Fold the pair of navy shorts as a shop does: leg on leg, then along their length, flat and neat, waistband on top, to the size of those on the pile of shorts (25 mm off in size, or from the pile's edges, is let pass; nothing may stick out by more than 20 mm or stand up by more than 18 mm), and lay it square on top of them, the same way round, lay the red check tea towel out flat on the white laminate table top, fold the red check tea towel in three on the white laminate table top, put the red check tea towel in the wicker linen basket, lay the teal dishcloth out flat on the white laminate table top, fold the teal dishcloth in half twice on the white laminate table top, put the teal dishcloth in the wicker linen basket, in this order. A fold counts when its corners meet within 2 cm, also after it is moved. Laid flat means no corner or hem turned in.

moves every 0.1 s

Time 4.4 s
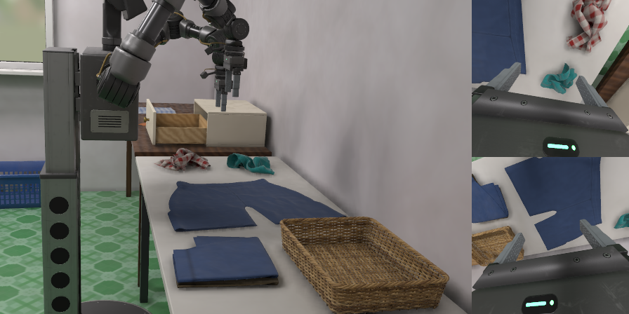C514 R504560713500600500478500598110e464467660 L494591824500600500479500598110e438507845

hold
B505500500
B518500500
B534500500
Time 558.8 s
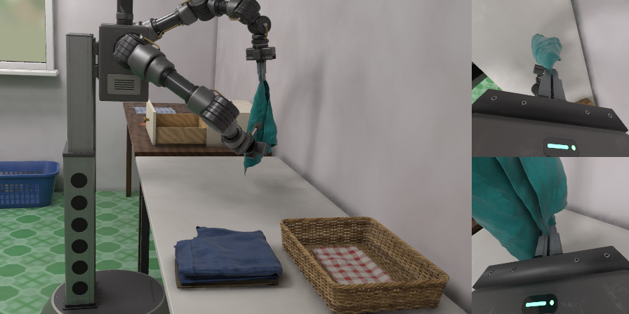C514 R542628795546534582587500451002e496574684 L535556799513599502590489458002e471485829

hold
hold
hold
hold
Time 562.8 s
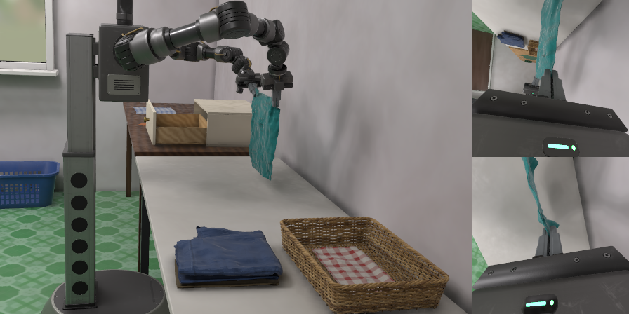C514 R547575761506593536598487517002e503498689 L532575830532549419594493533002e452538916

R500500499
hold
hold
hold
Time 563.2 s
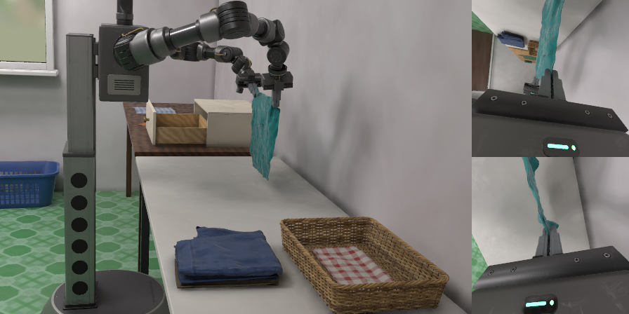C514 R547575761506593536598487517002e503499689 L532575830532549419594493533002e452538916

hold
hold
hold
hold
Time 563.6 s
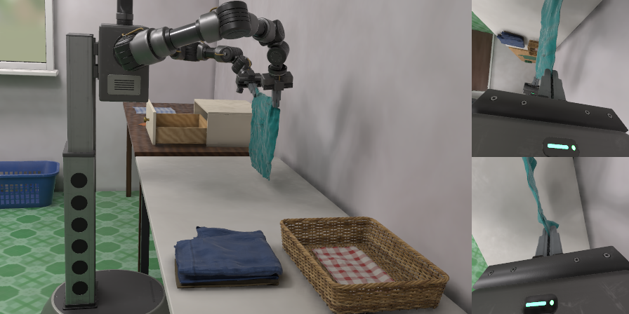C514 R547575761506593536598487517002e503499689 L532575830532549419594493533002e452538916

hold
hold
hold
hold
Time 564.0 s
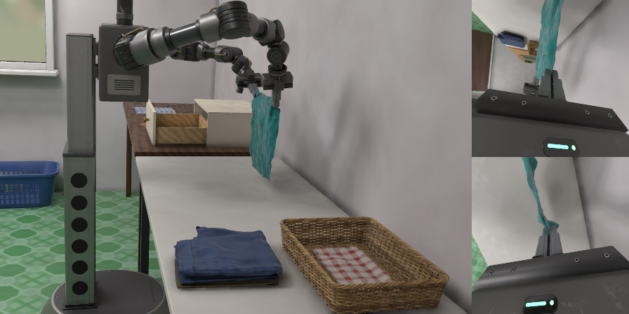C514 R547575761506593536598487517002e503499689 L532575830532549419594493533002e452538916

hold
hold
hold
R506500501500500499500 L506500502500501500500
R513500503500499498500 L513500503500502499500
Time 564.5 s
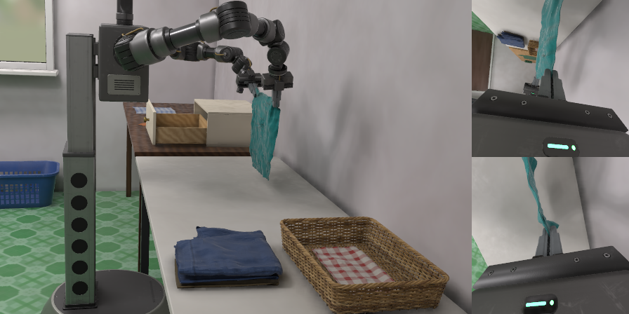C514 R548575761506593536598487517002e503499689 L533575830531549419594493532002e453538915

R517501504499499498500 L517501504501503499500
R518502504499499498500 L518502505501504499500
R517502504500500497500 L517502505501504499500
R517502503500499497500 L517502504501503499500
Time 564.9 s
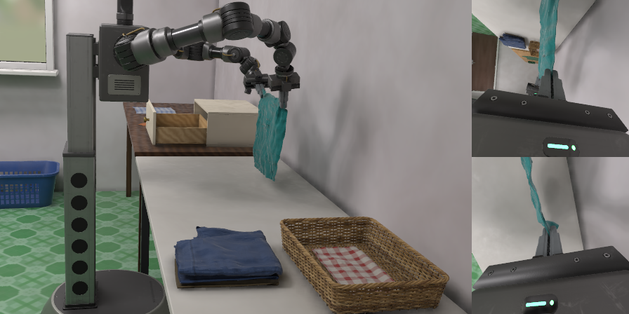C514 R555576763509593535597484518002e505499695 L540576832528549417596491527002e459536910

R516502503500499497500 L516502504501504499500
R516504503500499497500 L516504504501504499500
R515505503500499497500 L515505504501504499500
R514506503500499496500 L514506504501505499500
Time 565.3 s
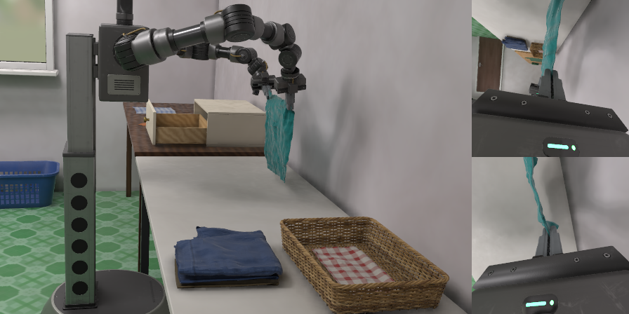C514 R562578764512593535596480520002e506501699 L547578833523550416597490521002e465534902

R513506503499499496500 L512507503501505499500
R512508502499499497500 L510508502501504499500
R509512502 L509512503
R508516502500500499500 L509517503500501499500
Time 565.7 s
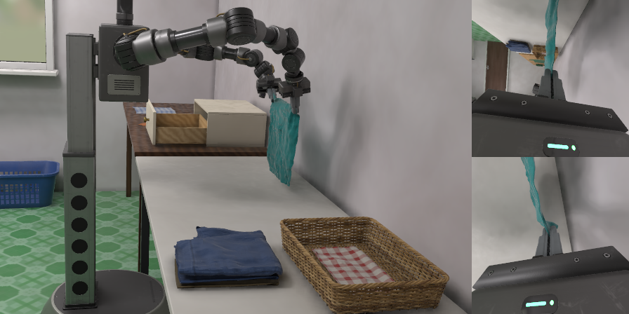C514 R567582765515593535595477521002e508504703 L552581834519550415598488515002e471533893

R506518501 L506521502
R503520500 L502522501501501499500
R498519499501500499500 L496520499502501498500
R493517498 L491519498502501497500
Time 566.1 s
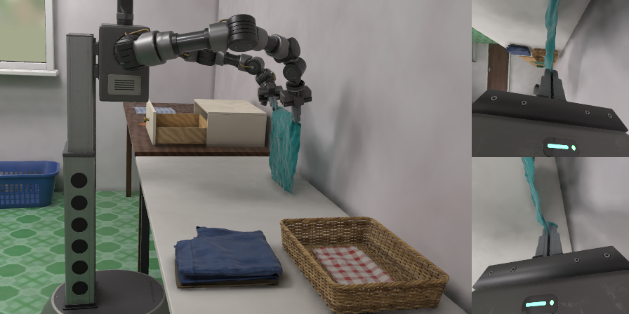C514 R569590766516592535595476521002e510509703 L553590834519550416598486513002e472538890

R487515497 L485518497502502497500
R483516496500500499500 L480517496502502497500
R481516496500500498500 L477517496502502497500
R479515495 L476517496502502497500
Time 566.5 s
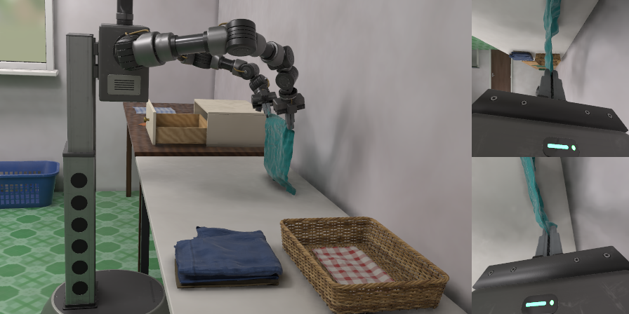C514 R564596765517592535594474521002e509512697 L547597833519552416598482511002e467543897

R478515494 L476517495502503497500
R478516494501500499500 L477517495502503497500
R480517495 L478519495503504496500
R481517495500500498500 L479519496503504494500e491505511
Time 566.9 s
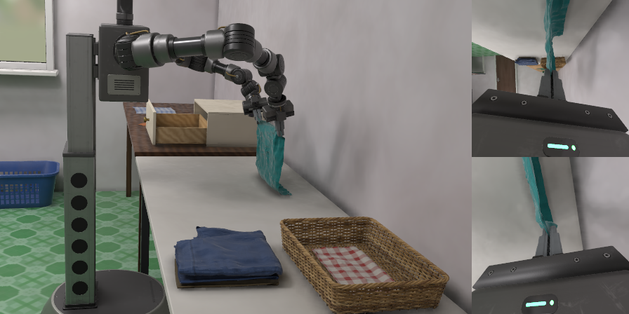C514 R553604762519591536594472520002e508516690 L536606831518554417597476505002e462547904

R482517495499500498500 L480519496503505494500
R481517495499500498500 L479519496504505494500
R481516495499500498500 L478519496504505494500
R481516495499500498500e499506495 L478519496504505493500
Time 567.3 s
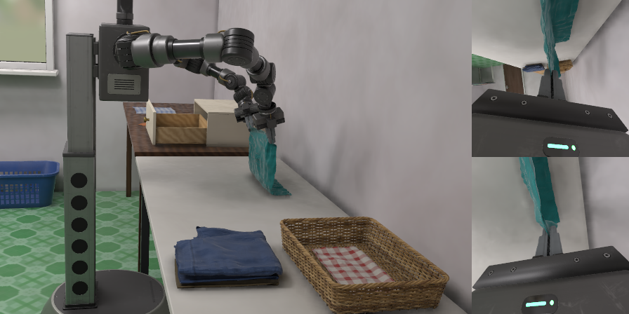C514 R546611761522591535593470521002e507519686 L527614829517556419594467497002e458549907

R481517495e499507495 L478520495504505494500
R481517495500501498500e499509495 L478519495504505494500
R481517495499501498500 L479518496504505494500
R482515496499500498500 L480517496503504494500
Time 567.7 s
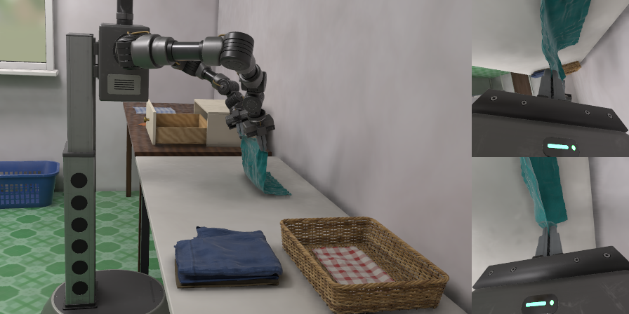C514 R537619759525591533592467520002e507523684 L518622827517559421590459488002e455553910

R489509497 L487510497502503496500
hold
L500500501
R500500500
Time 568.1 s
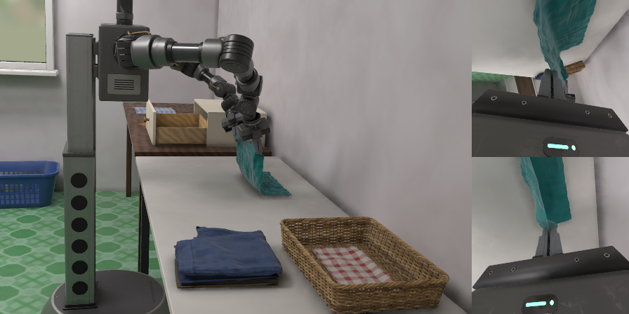C514 R535621758526591533592467520002e507524684 L515625826517559421588455485002e454554911

hold
hold
hold
hold
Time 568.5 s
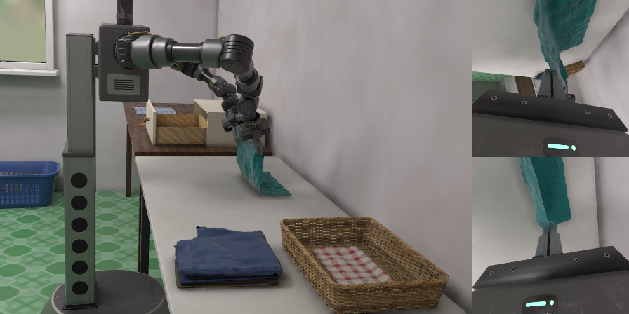C514 R535621758526591533592467521002e507524684 L515625826517559421588456485002e454554911

L500500500
hold
hold
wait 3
R492507497500500499500 L491507498501502497500
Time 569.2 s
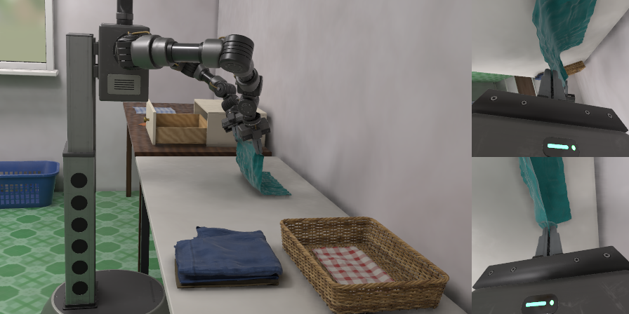C514 R535621758526591533592467521002e507524684 L515625826517559421588456485002e454554911

R484514496500500498500 L483515497503504495500
R480517495499501497500 L479518496504505494500
R481515495 L481516496504505493500
R481516495499500498500 L482516496504506493500
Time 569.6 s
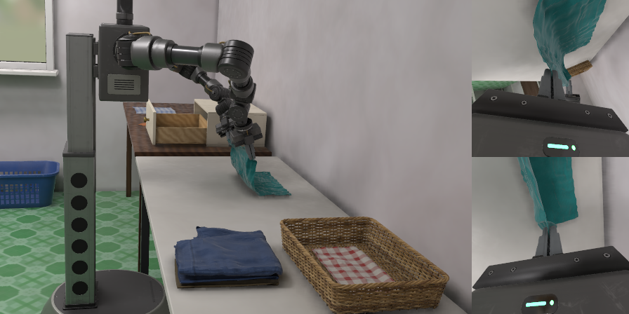C514 R527627757529590532591464520002e506529682 L508632824517561423583449478002e451557912

R481516495e497518494 L482516496504507493500
R482516496500500498500e495524492 L484515496503507492500
R482516495500501498500 L484515497503507492500
R482517495 L484515497504507493500
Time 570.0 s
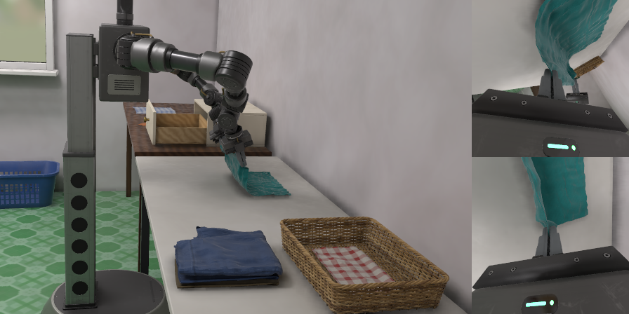C514 R519634755531590531590462520002e505538680 L500639823516563424574441467002e450560912

R483517496499500499500 L484514497504507493500e500502499
R483516496499500499500 L485514497503507493500
R483515496499500498500 L486513497503506493500
R483516496 L485513497503506493500
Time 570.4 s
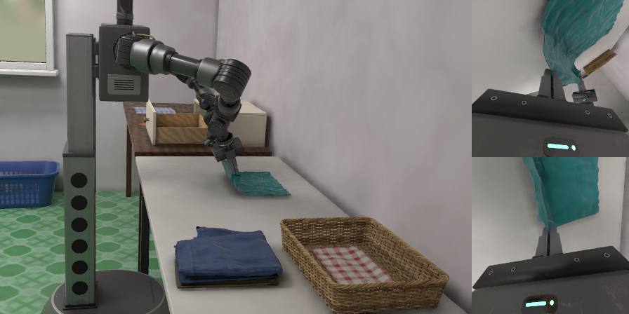C514 R513641753532590530590461520002e504545679 L495644822515565426565436458002e449562912

R483515496499501499500 L485512497503506493500
R483514496 L485512497503506493500
R484513497500500499500e492520494 L486511497503506493500
R484513496500500498500e489523490 L486510497503506494500
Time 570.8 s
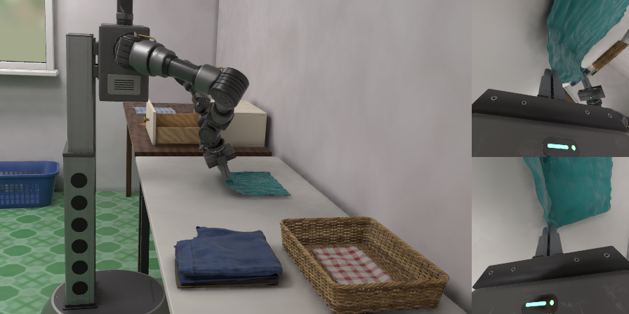C514 R506647752534590528589460520002e502552678 L488649820516566427554432450002e447565912

R484512496e490520492 L486509497503506494500
R484511495499500499500e492517494 L485509496503506494500
R484510496499500499500e493515495 L486509497503506494500
R484509497 L486508497503506495500
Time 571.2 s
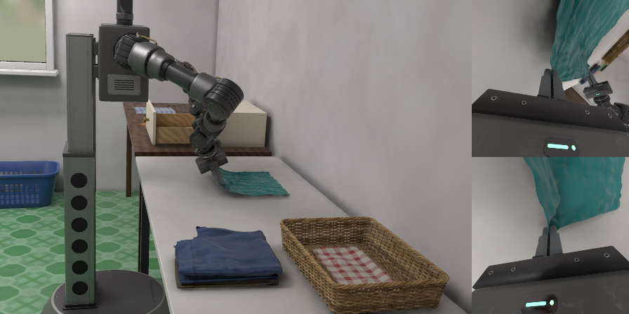C514 R498653750536589527588458520002e498560676 L482654819516568429541430442002e447567912

R485508497500501499500 L486507498502505495500
R486507496 L486506497502505495500
R485507496500500498500 L487506497502505495500
R485506496 L488505497502505495500
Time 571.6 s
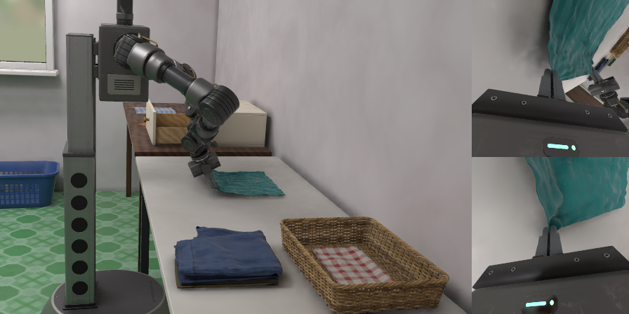C514 R492656749538589527588457520002e495565674 L476656818515569429532429437002e445569912

R487506497 L488505497502505496500
R488505498500500499500 L488504498502504496500
R488505498 L488505498502504496500
R488504497500500499500 L489504498502504496500
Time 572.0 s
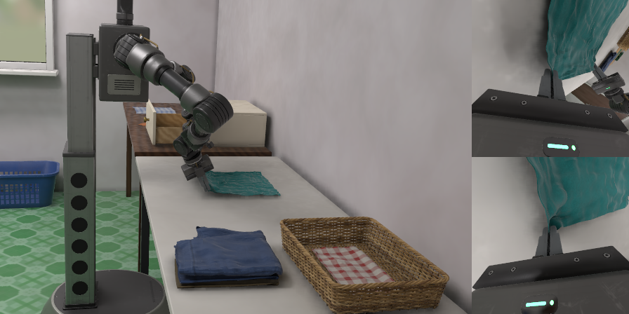C514 R487658748539588527587456520002e490571671 L471659817516570430523429434002e444571912

R490503497 L491503498502504497500e501500499
R494501498 L495502499e502499499
Le501500499
L500500501500500500500
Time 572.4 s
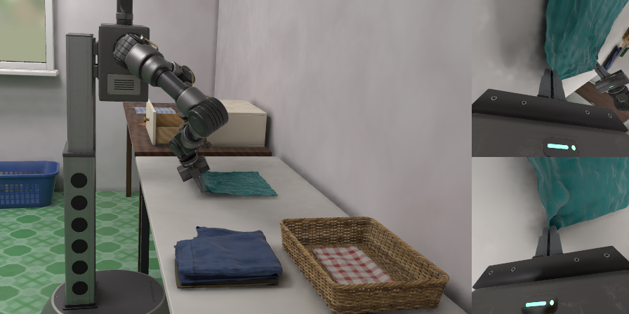C514 R484659747539588527587455520002e487573669 L469660816515571431519429432002e444571911

hold
R500500500
hold
R499501500 L499500500
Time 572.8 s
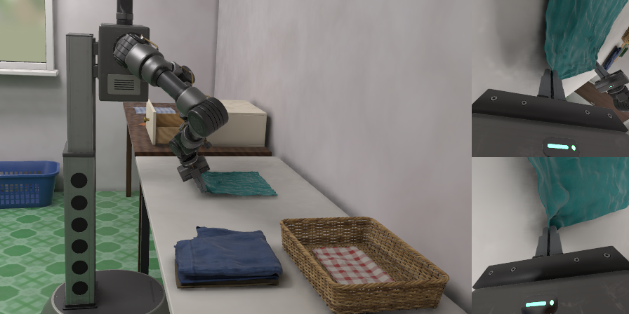C514 R484659747539588527587455520002e487573669 L469659816515571431519429432002e444571912

R497502499498501502500 L497502501502501500500
R495502497497501503510 L496503501505501500510
R495502497496501504504 L497503502507501500504
R495502497496501505507 L498502502508501501504
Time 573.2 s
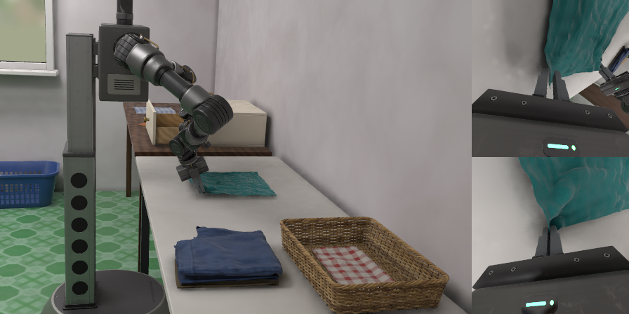C514 R482660746536591523589460520002e491572673 L467661817514576436518434427012e445570911

R496501498497501505500 L498501502510501502500
R496502498497501505511 L498501503511501503506
R496502498496501506500 L499501503512501503500
R496501498496501506507 L499501503513500503507e524488483
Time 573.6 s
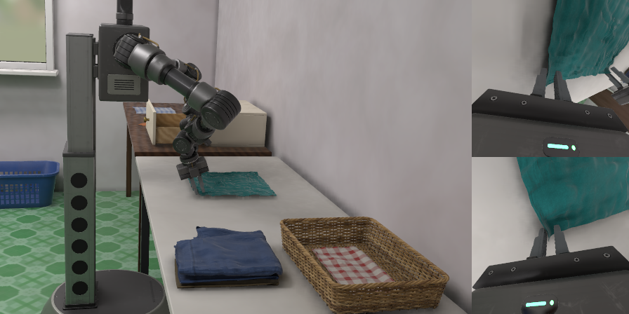C514 R480661746529594518592468521022e497569681 L467661818511586449519448417022e452567907

R496501499496501506500 L499501504513500503500
R496501499496500506507 L499501505513501503507
R496501499496500506500 L499501505513501503500
R496501498496501506504 L499501505513500503504
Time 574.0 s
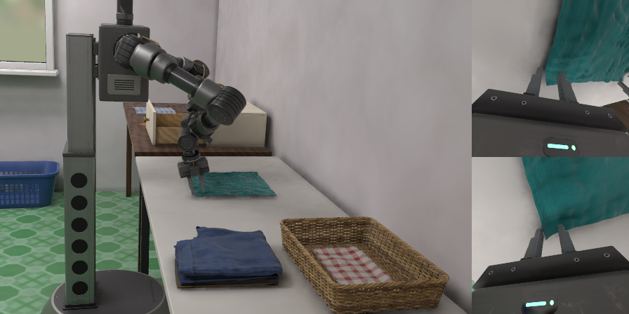C514 R478661745520597513595477522034e501567689 L466662820507594466521466408034e461562898

R495501498496501506500 L498501505513500502500
R495501498496501506500 L498501505512500502500
R495502499495500506500 L499501506511500502500
R494503499495500505505 L499502507510500503505
